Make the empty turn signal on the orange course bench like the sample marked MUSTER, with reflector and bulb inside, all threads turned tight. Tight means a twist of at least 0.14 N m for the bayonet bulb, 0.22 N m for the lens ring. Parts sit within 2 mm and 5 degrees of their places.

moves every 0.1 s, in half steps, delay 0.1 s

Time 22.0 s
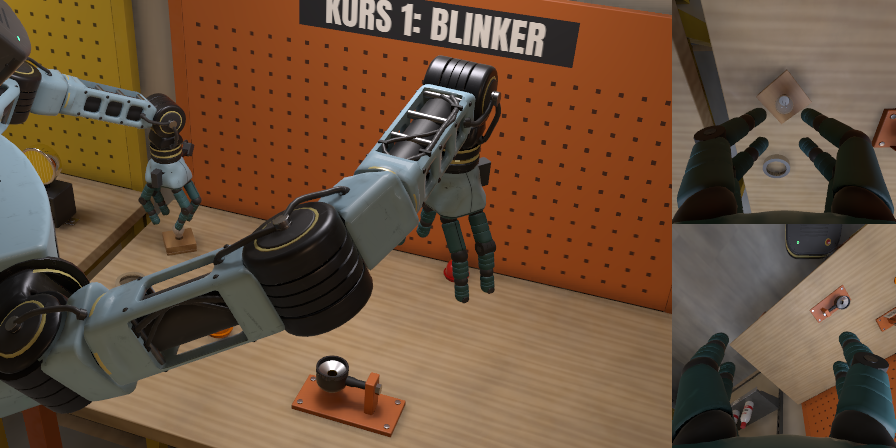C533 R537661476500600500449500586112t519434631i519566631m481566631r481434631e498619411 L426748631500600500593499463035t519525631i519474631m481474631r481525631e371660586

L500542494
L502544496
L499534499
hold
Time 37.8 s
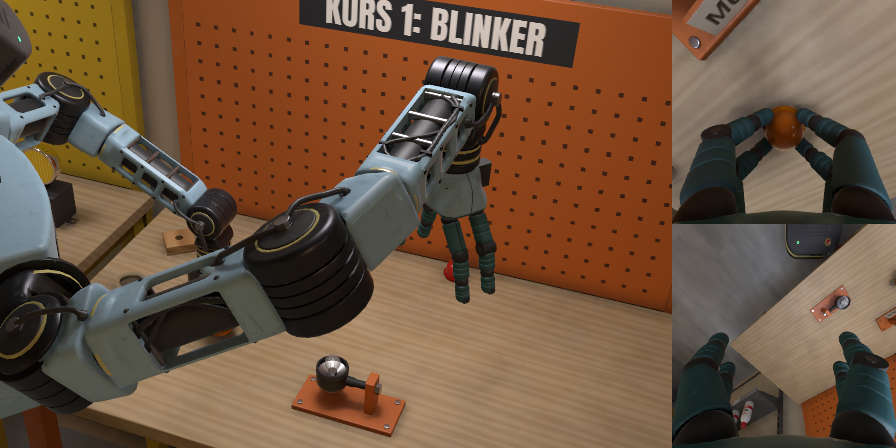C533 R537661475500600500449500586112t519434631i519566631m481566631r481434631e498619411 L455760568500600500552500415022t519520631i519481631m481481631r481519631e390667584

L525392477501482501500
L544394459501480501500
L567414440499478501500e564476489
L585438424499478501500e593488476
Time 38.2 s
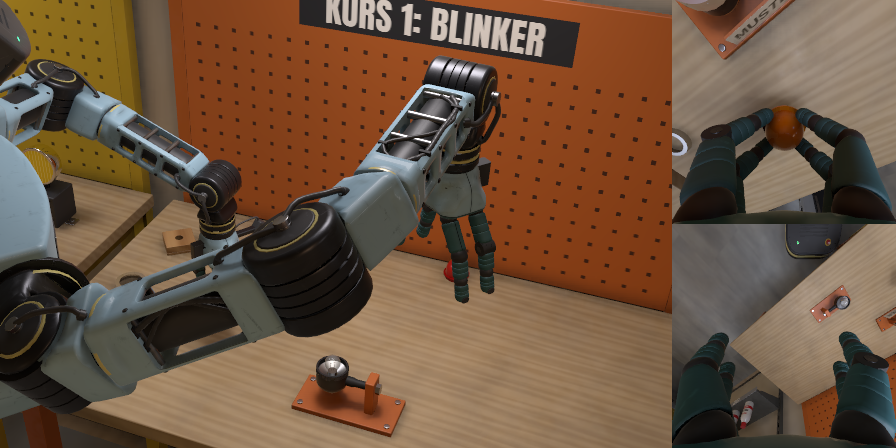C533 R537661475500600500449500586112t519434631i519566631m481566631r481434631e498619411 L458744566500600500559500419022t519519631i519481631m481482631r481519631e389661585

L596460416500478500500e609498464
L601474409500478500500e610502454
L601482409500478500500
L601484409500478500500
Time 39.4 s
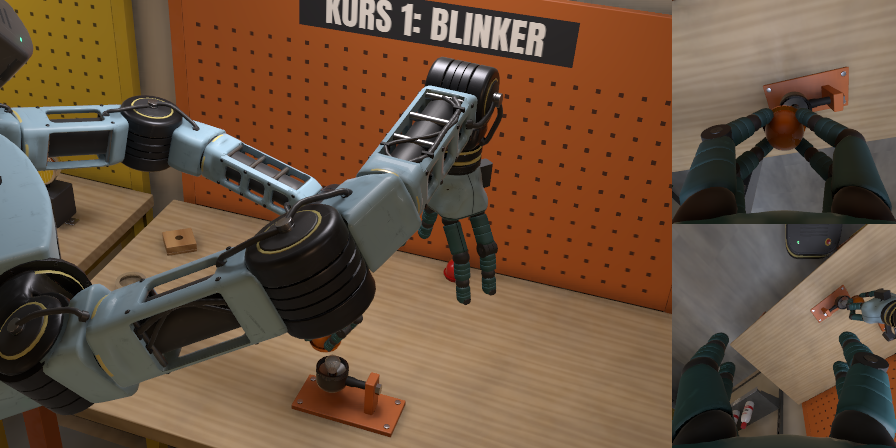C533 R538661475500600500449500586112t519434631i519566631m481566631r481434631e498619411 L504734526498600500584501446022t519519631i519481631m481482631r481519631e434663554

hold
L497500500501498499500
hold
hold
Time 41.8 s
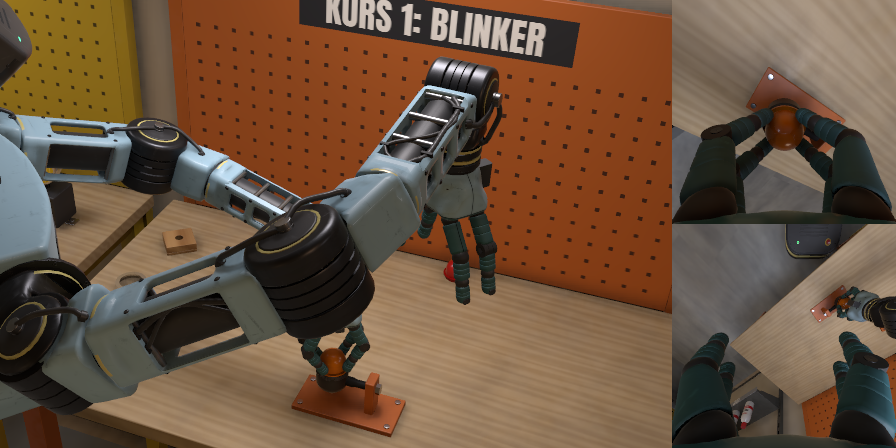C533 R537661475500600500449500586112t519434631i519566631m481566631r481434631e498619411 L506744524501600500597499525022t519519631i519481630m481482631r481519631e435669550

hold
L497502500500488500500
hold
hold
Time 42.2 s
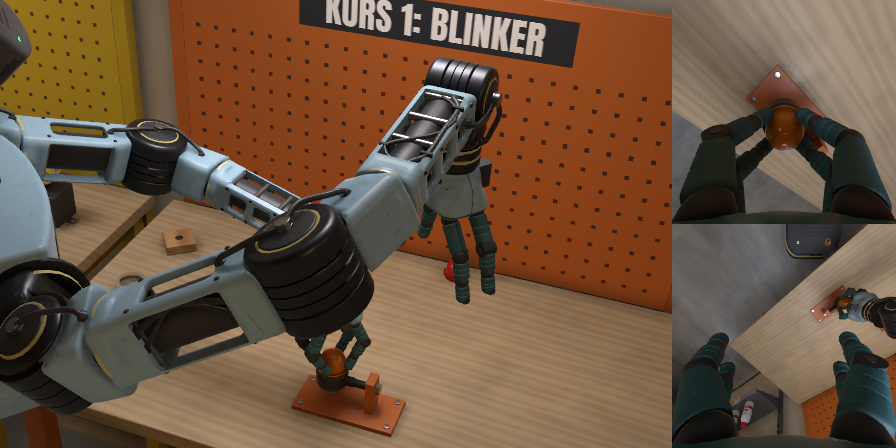C533 R537661475500600500449500586112t519434631i519566631m481566631r481434631e498619411 L506744524501600500590499543022t519519631i519482630m481482631r481519631e435669549

hold
L497498500
hold
Lr501491497
hold
Lt500497499i500505499m500505498r500494498
Lt500499500i500501500m500501500r500499500
Lt500502500i500498500m500498500r500502500
Lt500504500i500496500m500496500r500504500
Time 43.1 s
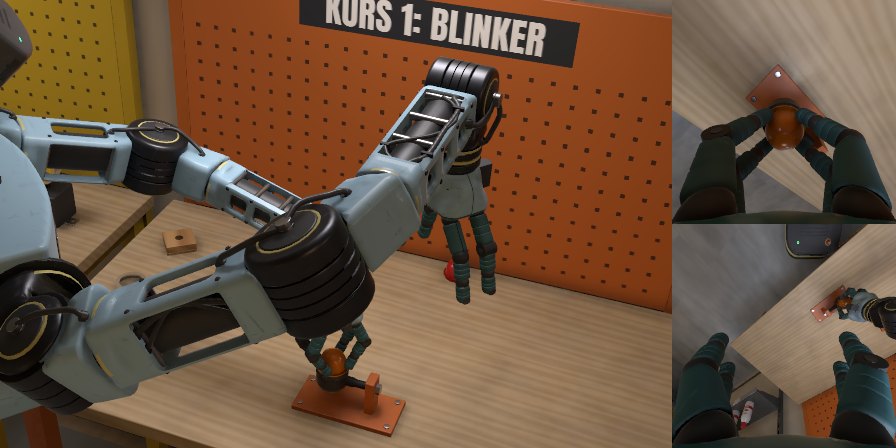C533 R538661475500600500449500586112t519434631i519566631m481566631r481434631e498619411 L506744524501600500590499543023t519520631i519481631m481481631r481520631e435669549

Lt500506500i500494500m500493500r500506500
Lt500506500i500493500m500493500r500507500
Li500496500r500504500
Li500498500m500498500
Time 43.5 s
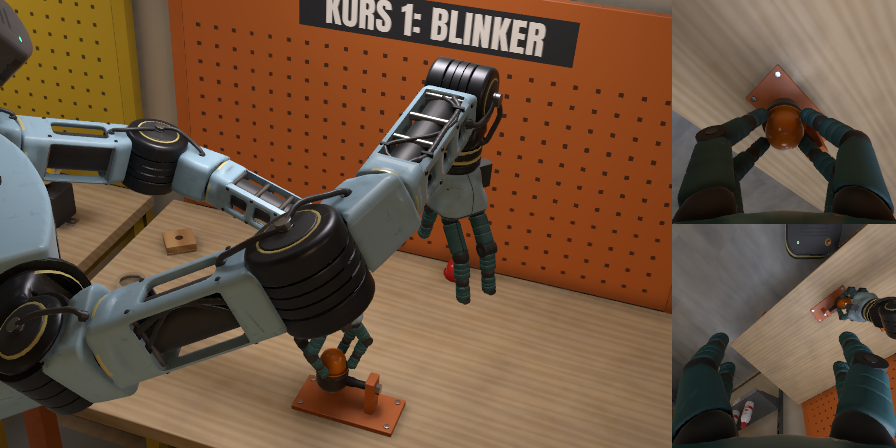C533 R538661475500600500449500586112t519434631i519566631m481566631r481434631e498619411 L506744524501600500590499543034t519526631i519475631m481475631r481525631e435669549

L496490501500498500500t500509500i500491500m500491500r500509500
L494470503500494500500t499510500i500489500m500489500r500510500
L484448512500488500500m500491500r500509500
L458434531499480501500t500504500
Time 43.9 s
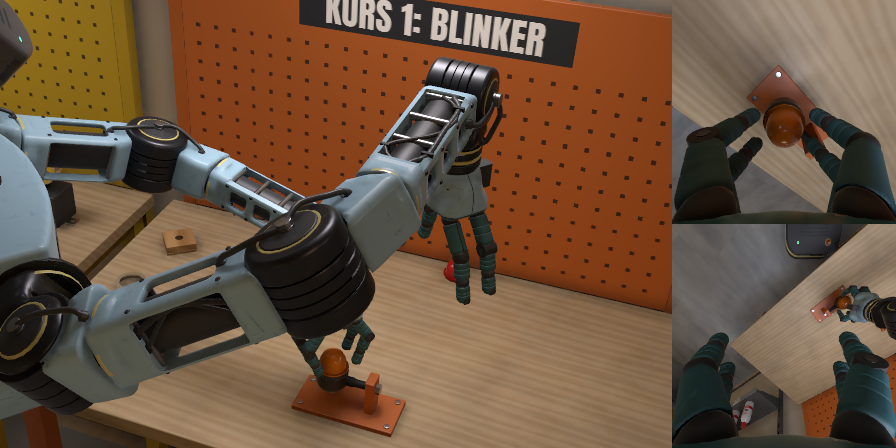C533 R538661475500600500449500586112t519434631i519566631m481566631r481434631e498619411 L505742524501600500590499544053t519535631i519466631m481466631r481534631e435668550

L427438554499472501500
L403458575499468501500
L388482585499466501500
L382498591499466501500
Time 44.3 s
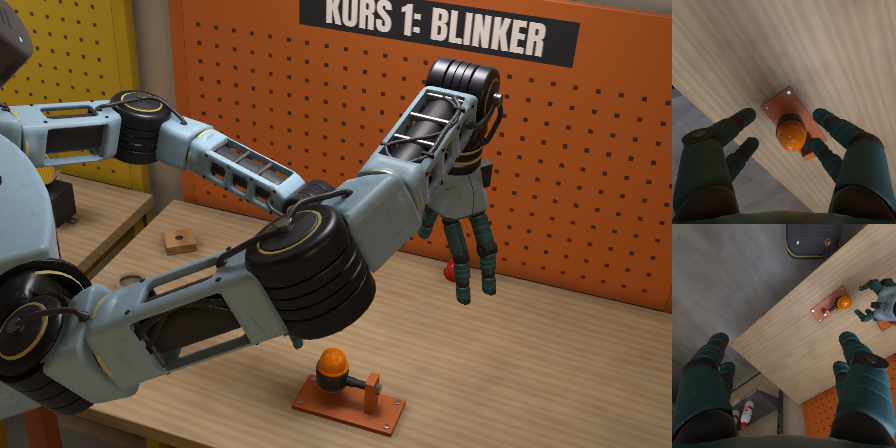C533 R538661475500600500449500586112t519434631i519566631m481566631r481434631e498619411 L495733533501600500582499557059t519538631i519463631m481463631r481537631e428664563

L379508591500464503500
L379510591500464503500
L379512591500464503500
L379512591500464503500
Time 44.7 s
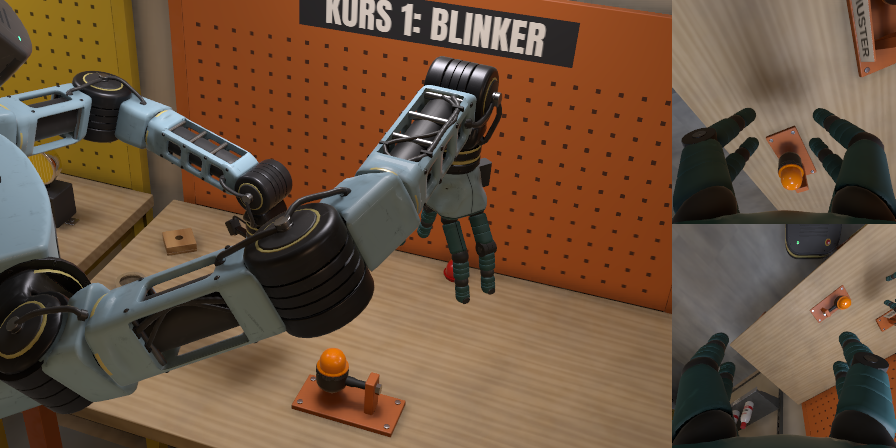C533 R537661475500600500449500586112t519434631i519566631m481566631r481434631e498619411 L477734548501600500569499572059t519538631i519463631m481463631r481537631e410663577

L379512591500464503500
L378512589500464503500
L379512591500466503500
L379510591499466501500
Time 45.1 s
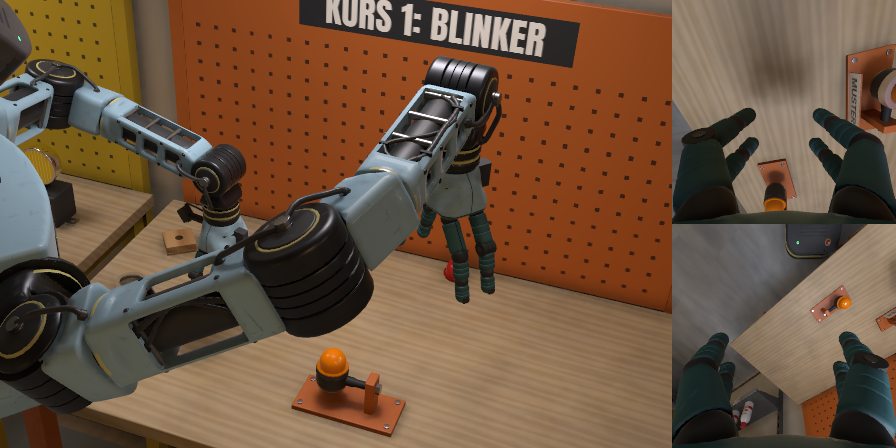C533 R537661475500600500449500586112t519434631i519566631m481566631r481434631e498619411 L458736562501600500554499584059t519538631i519463631m481463631r481537631e389661585

L379510591499464501500
L381510589499464501500
L381510589500464503500
L381510589501466501500
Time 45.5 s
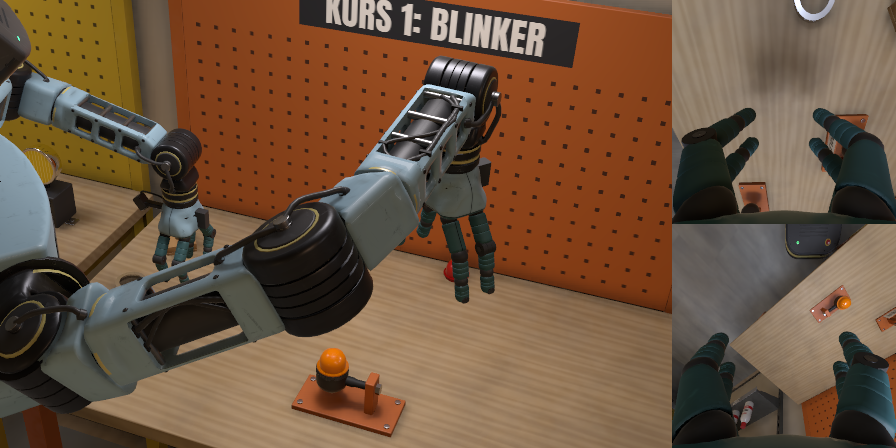C533 R537661475500600500449500586112t519434631i519566631m481566631r481434631e498619411 L439738577501600499536500593059t519538631i519463631m481463631r481537631e368659586

L382514588501464501500
L384520587501464501500
L393536581501464501500
L409564569501466501500
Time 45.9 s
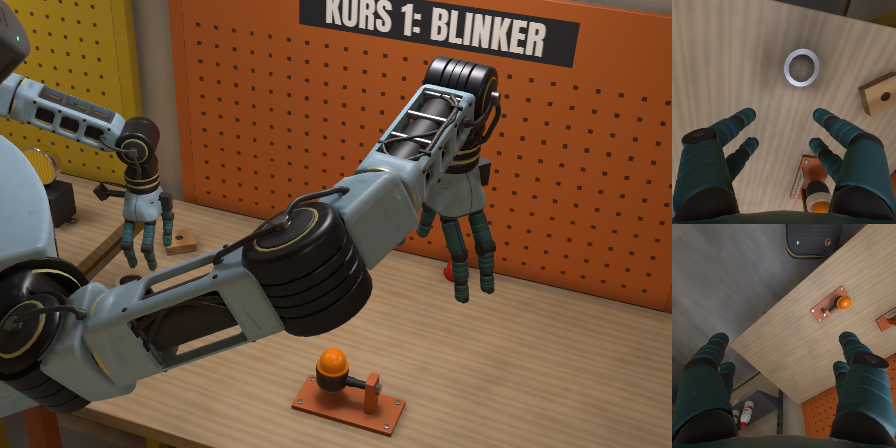C533 R537661475500600500449500586112t519434631i519566631m481566631r481434631e498619411 L420740592501600500517500599059t519538631i519463631m481463631r481537631e352655582

L430584551501466501500
L458590531501464501500
L480576513501468501500
L493548504
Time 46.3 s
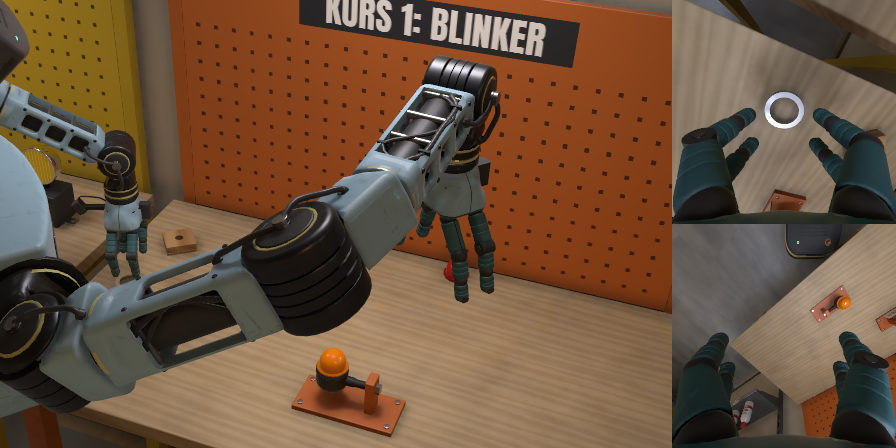C533 R537661476500600500449500586112t519434631i519566631m481566631r481434631e498619411 L410753601500600499497501600059t519538631i519463631m481463631r481537631e349655581

hold
hold
hold
hold
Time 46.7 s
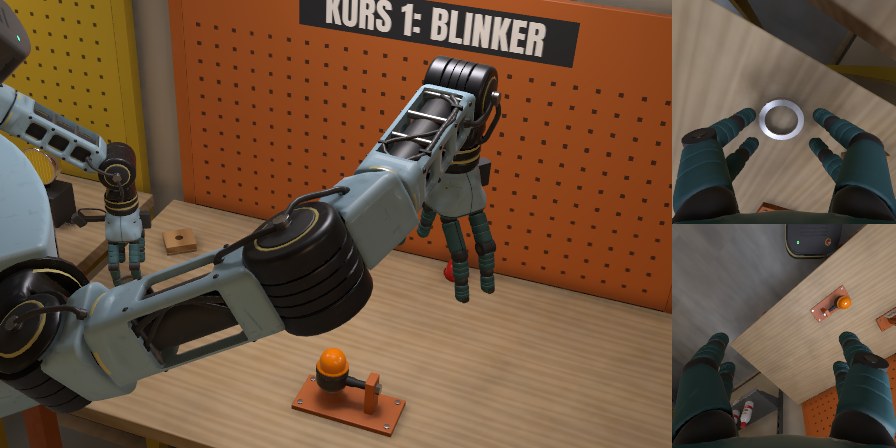C533 R537661475500600500449500586112t519434631i519566631m481566631r481434631e498619411 L409758601500600500491500600059t519538631i519463631m481463631r481537631e351657582

L499512496
L499524496
L499532496
L499532496
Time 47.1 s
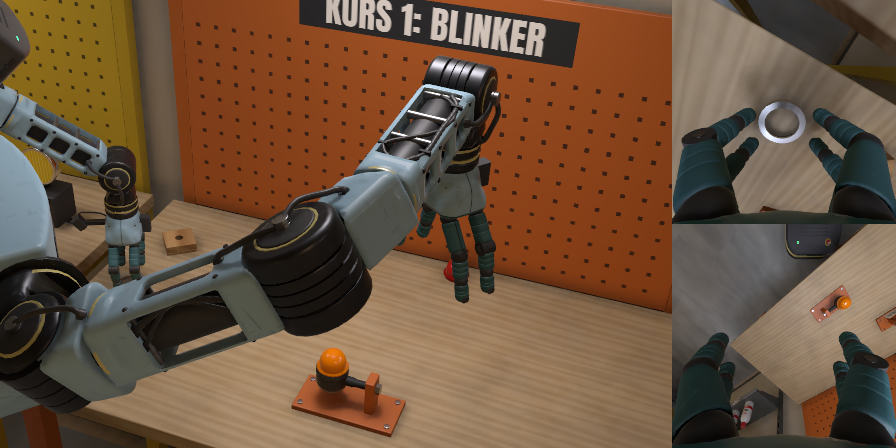C533 R537661475500600500449500586112t519434631i519566631m481566631r481434631e498619411 L409760601500600500491500600059t519538631i519463631m481463631r481537631e352657582

hold
hold
hold
L499500499t500494500i500506500m500506500r500494500
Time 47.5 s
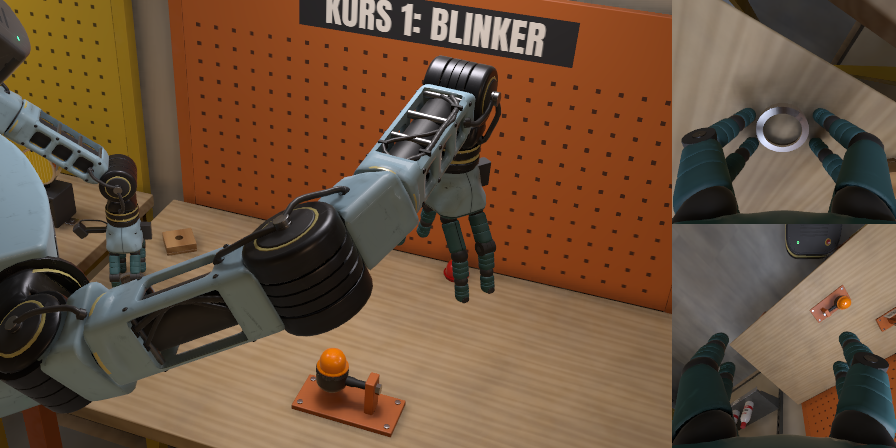C533 R537661476500600500449500586112t519434631i519566631m481566631r481434631e498619411 L409764600500600500491500600059t519538631i519463631m481463631r481537631e353659583

Lt500499500i500502500m500502500r500498500
Lt500495499i500508499m500508499r500492499
Lt500495500i500505500m500505500r500495500
Li500505500m500505500r500495500
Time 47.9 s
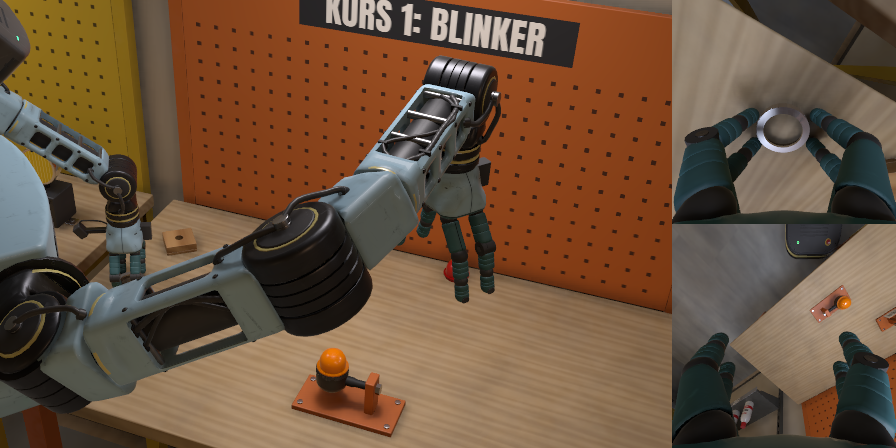C533 R537661475500600500449500586112t519434631i519566631m481566631r481434631e498619411 L409764601500600500491500600049t519533631i519468631m481468631r481532631e353659583

Lt500495500i500504500m500501500r500500501
Lt500499500i500503500m500503500r500497500
Lt500495499i500508499m500509499r500491499
Lt500492498i500514497m500515497r500485497
Lt500491498i500515496m500515496r500484496
hold
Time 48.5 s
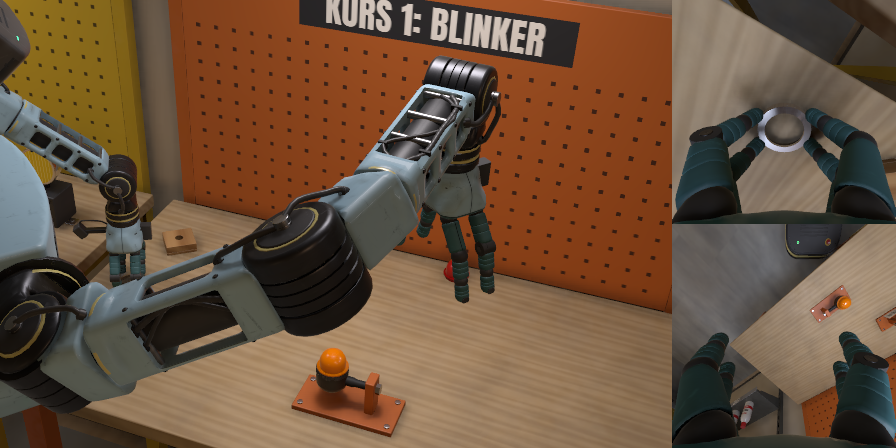C533 R537661475500600500449500586112t519434631i519566631m481566631r481434631e498619411 L409764601500600500491500600042t519529631i519471631m481471631r481530631e353659583

Li500514497m500514497
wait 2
L500480497
L500458497499500499500
L503426494
L509402489
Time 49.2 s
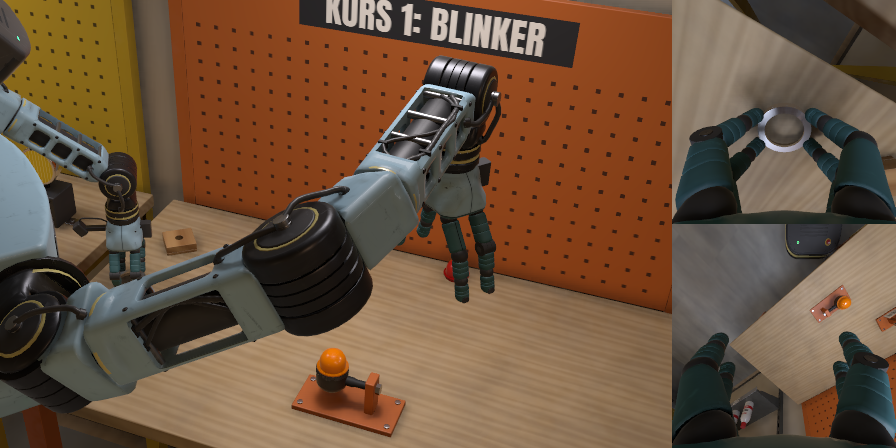C533 R537661476500600500449500586112t519434631i519566631m481566631r481434631e498619411 L409762601500600500491500600042t519529631i519471631m481471631r481530631e352658582

L526392475
L547394459
L571416442500500500500
L590440429
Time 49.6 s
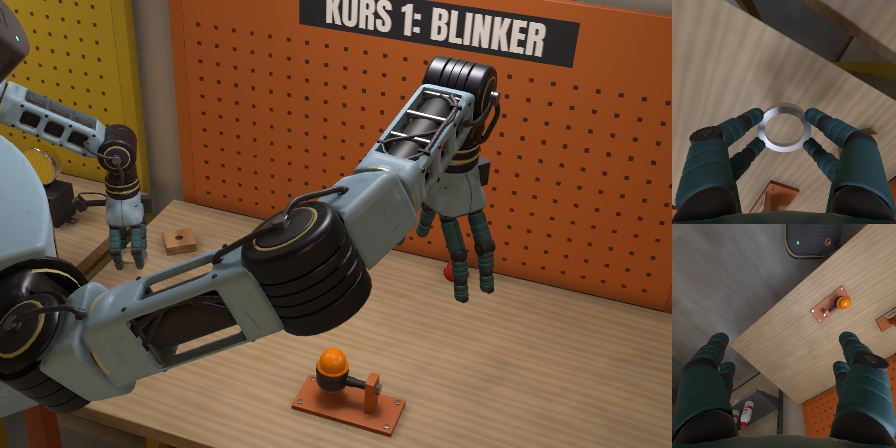C533 R537661475500600500449500586112t519434631i519566631m481566631r481434631e498619411 L412746598501600500491500600042t519529630i519471631m481471631r481530631e347654581

L600464420e570516528
L605478416e590518528
L608484413
L608486413
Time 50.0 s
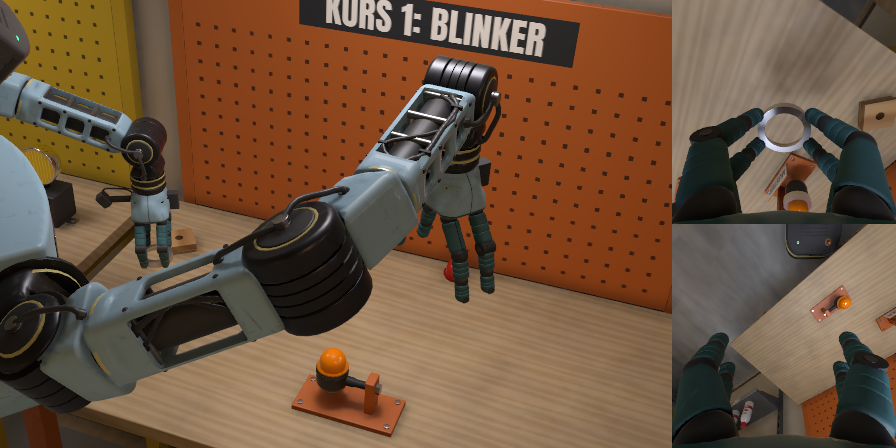C533 R537661476500600500449500586112t519434631i519566631m481566631r481434631e498619411 L428738586500600500491500600042t519529630i519471631m481471631r481530631e356656584

L608488413
L608488413
L608488413
L606488412e625514490
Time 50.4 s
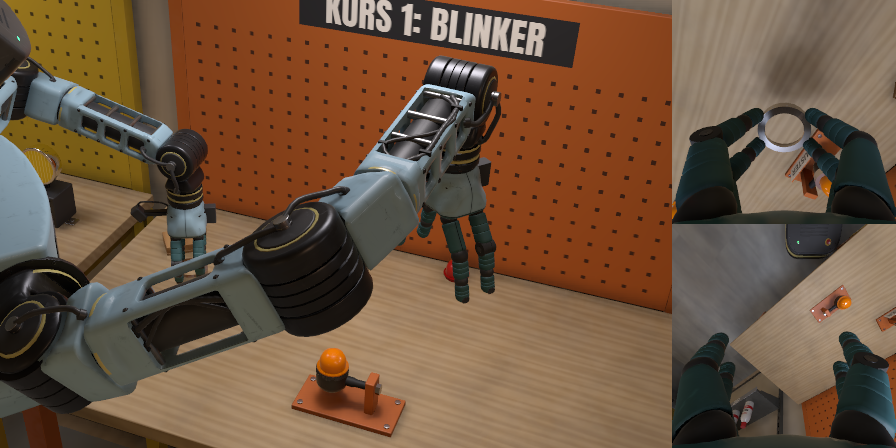C533 R537661475500600500449500586112t519434631i519566631m481566631r481434631e498619411 L445736572500600500491500600042t519529630i519471631m481471631r481530631e373659587

L606488412
L606488412
L608488413
L608488413
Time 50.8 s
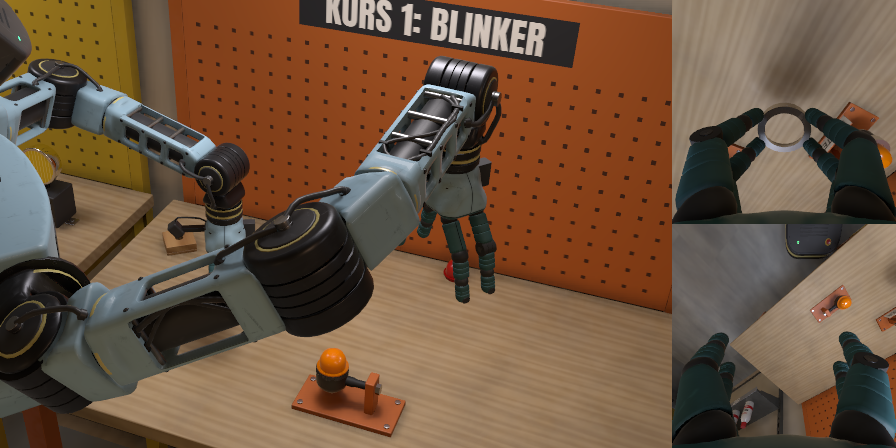C533 R537661475500600500449500586112t519434631i519566631m481566631r481434631e498619411 L463735558500600500491500600042t519529630i519471631m481471631r481530631e393661584

L606488414
L605488413
L605488413
L605490413
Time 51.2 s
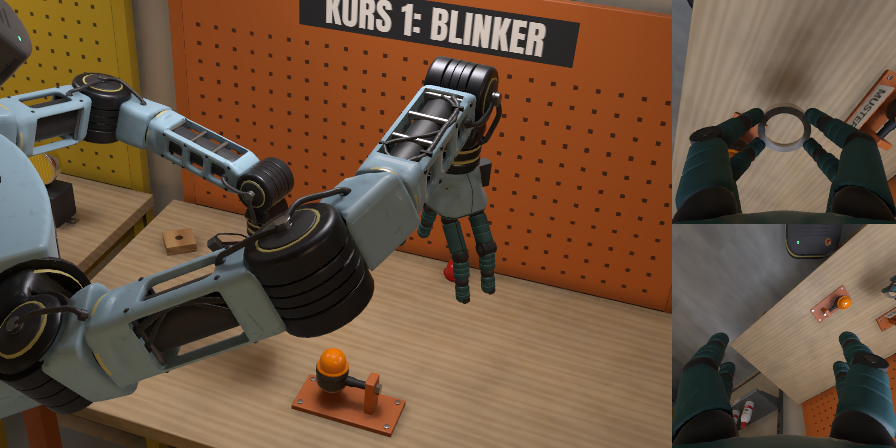C533 R537661475500600500449500586112t519434631i519566631m481566631r481434631e498619411 L481733545500600500491500600042t519529630i519471631m481471631r481530631e412663576

L605492416
L600496420
L583506433
L560516450
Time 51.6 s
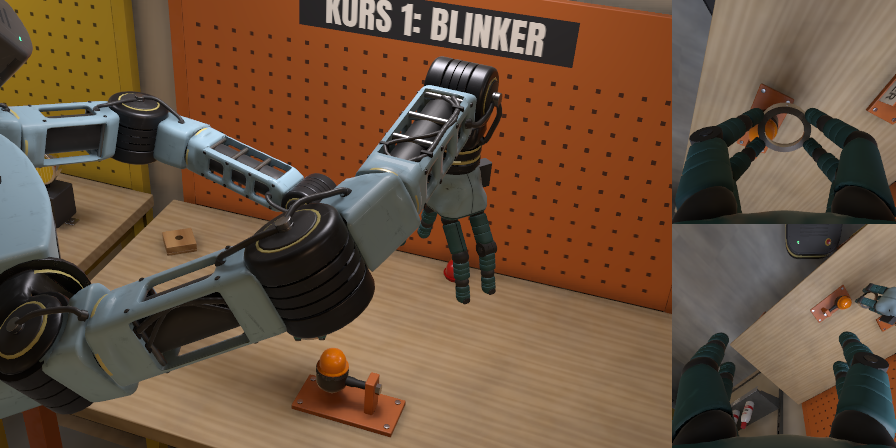C533 R537661475500600500449500586112t519434631i519566631m481566631r481434631e498619411 L498732531499600500491500600042t519529630i519471631m481471631r481530631e429664561

L534516471
hold
hold
hold
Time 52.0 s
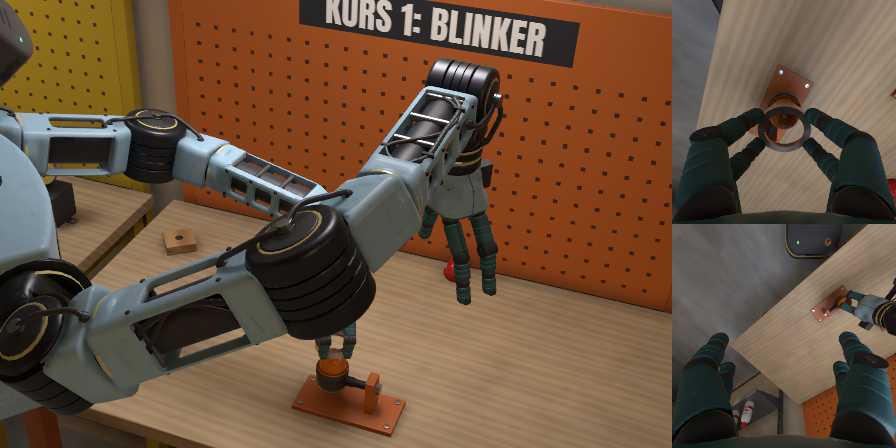C533 R538661475500600500449500586112t519434631i519566631m481566631r481434631e498619411 L506734524500600500491500600042t519529630i519471631m481471631r481530631e435666551

hold
hold
hold
hold
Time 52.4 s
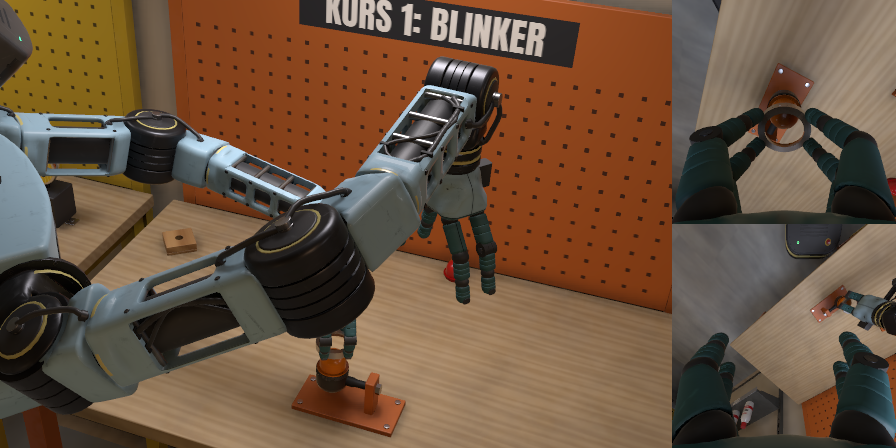C533 R538661475500600500449500586112t519434631i519566631m481566631r481434631e498619411 L506734524500600500491500600042t519529630i519471631m481471631r481530631e435666551

L494498503
hold
hold
hold
hold
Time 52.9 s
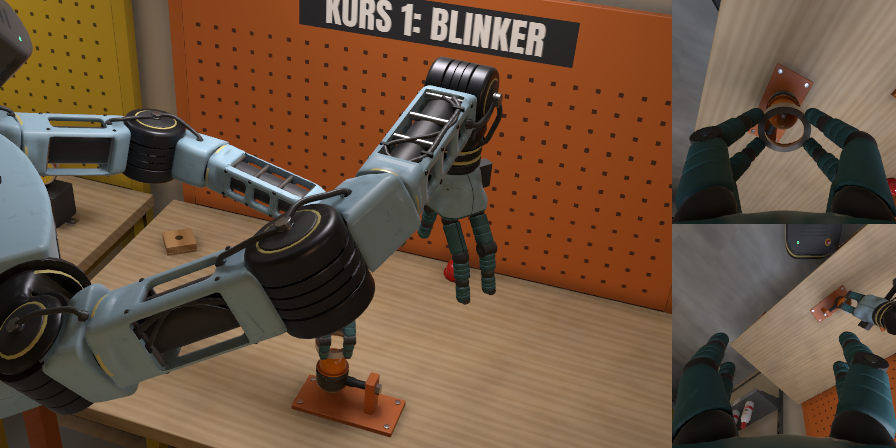C533 R537661475500600500449500586112t519434631i519566631m481566631r481434631e498619411 L506734525500600500491500600042t519529630i519471631m481471631r481530631e435666552

L497514500
L496530498501500501500
L494546497
L494552497
L494548500
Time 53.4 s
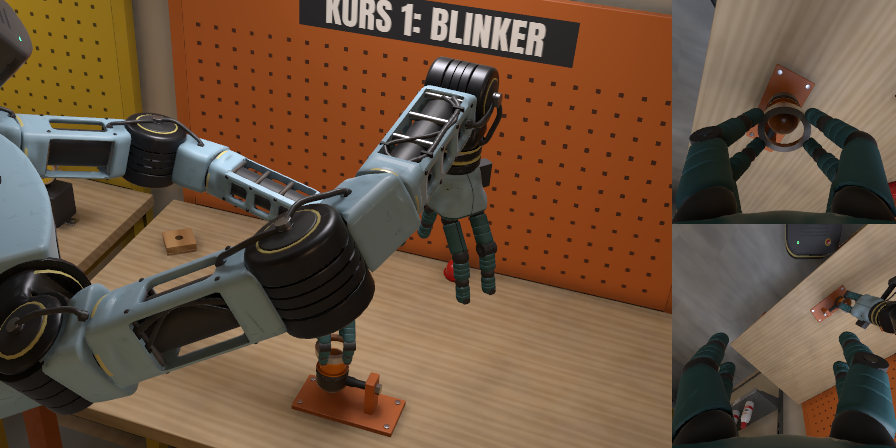C533 R537661475500600500449500586112t519434631i519566631m481566631r481434631e498619411 L506738524500600500491500600042t519529630i519471631m481471631r481530631e435667550

L494536500
L496522501
hold
hold
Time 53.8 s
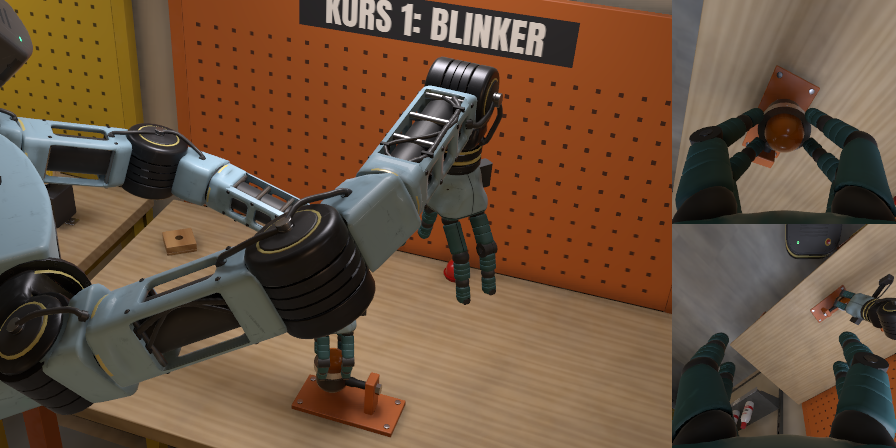C533 R538661475500600500449500586112t519434631i519566631m481566631r481434631e498619411 L506745524499600500491500600042t519529630i519471631m481471631r481530631e435670548

hold
hold
L497500500500544500500i501515497m501515497r501484496
L496500501500590500500t499491498i501516496m501516496r501483495
L496500501500626500500i501516496m501516496r501483495
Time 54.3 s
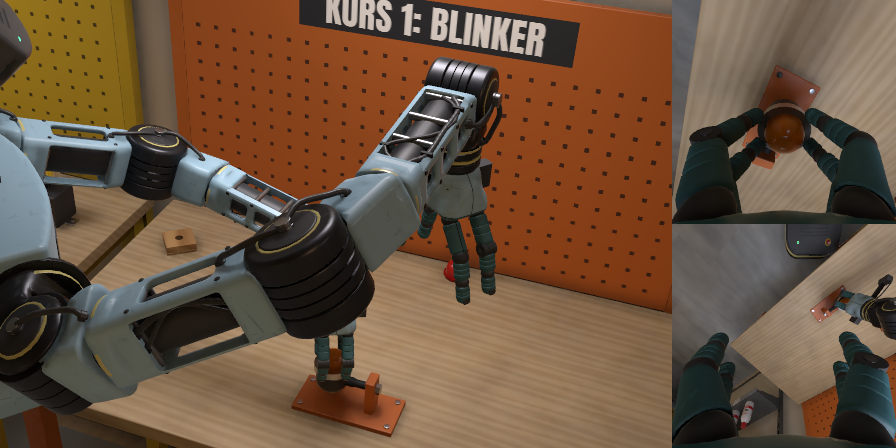C533 R537661475500600500449500586112t519434631i519566631m481566631r481434631e498619411 L506745524500600500495500600042t519529630i519471631m481471631r481530631e435671548

L497502500500640500500i501516496m501515496r501483496
L497502500500644500500i501516496m501516496r501484496
L497500500500646500500i501516496m501516496r501484496
L497500500500646500500
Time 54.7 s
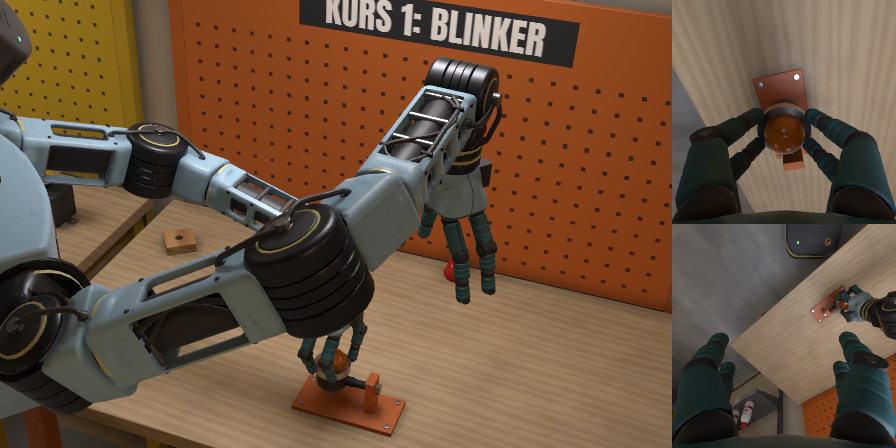C533 R537661475500600500449500586112t519434631i519566631m481566631r481434631e498619411 L506745524500600500563500578042t519529630i519471631m481471631r481529631e436670548

L497500500500646500500
L497500500500646500500
L497500500500646500500
L497500500500646500500
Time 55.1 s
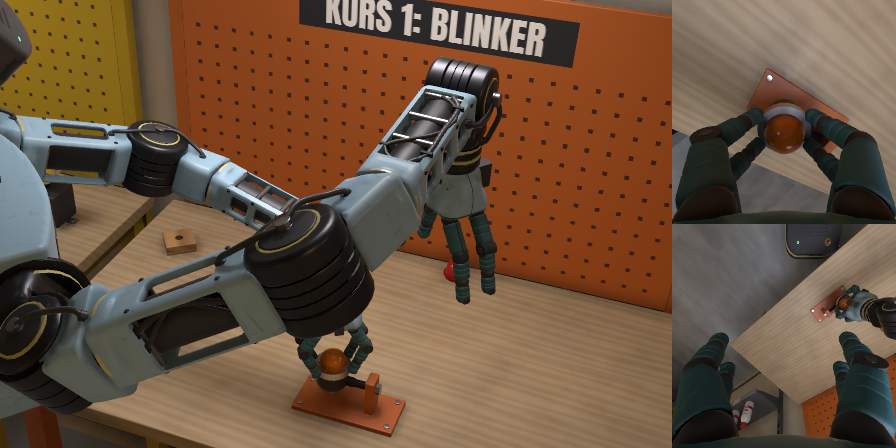C533 R537661475500600500449500586112t519434631i519566631m481566631r481434631e498619411 L506745524500600500600500508042t519529630i519471631m481471631r481529631e436669548

L497500500500646500500
L497500500500646500500
L497500500499646499500
L497502500500646500500
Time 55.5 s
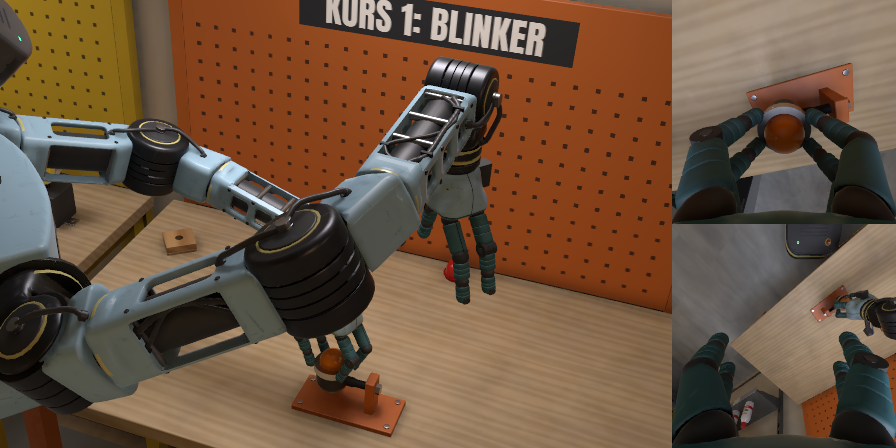C533 R537661475500600500449500586112t519434631i519566631m481566631r481434631e498619411 L506746524500600501574501433042t519529630i519471631m481471631r481529631e436668548

L496502498500646500500
L496500498500646500500
L496500498499646501500
L497500500499646501500
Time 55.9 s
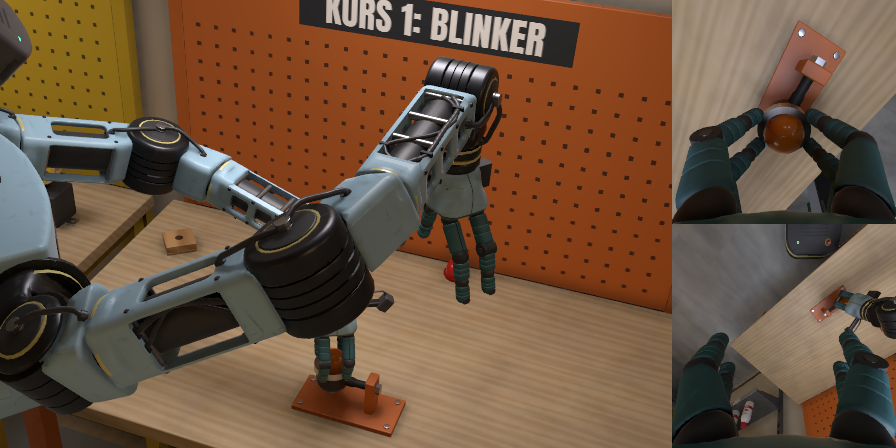C533 R537661475500600500449500586112t519434631i519566631m481566631r481434631e498619411 L506746524500600501502501400042t519529630i519471631m481471631r481529631e436668548

L496500498500646500500
L496500498500646500500
L494500500500644500500
L496502501500644500500
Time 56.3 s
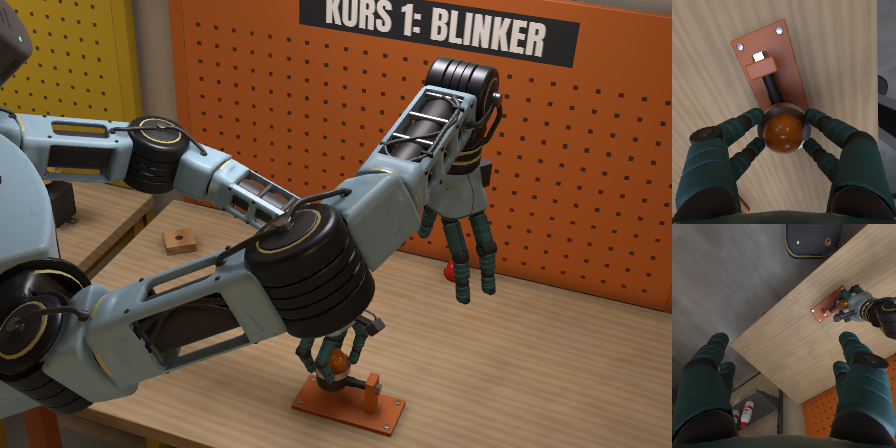C533 R537661475500600500449500586112t519434631i519566631m481566631r481434631e498619411 L506746524500600500428500430042t519529630i519471631m481471631r481529631e436667548

L496502501499638501500t500494499i501512497m501512497r501487497
L496500501499602501500t500498499i500504499m500504499r500496499
L497500500500558500500t500501500i500499500m500499500r500501500
L497500500500512500500t500503500i500497500m500497500r500503500
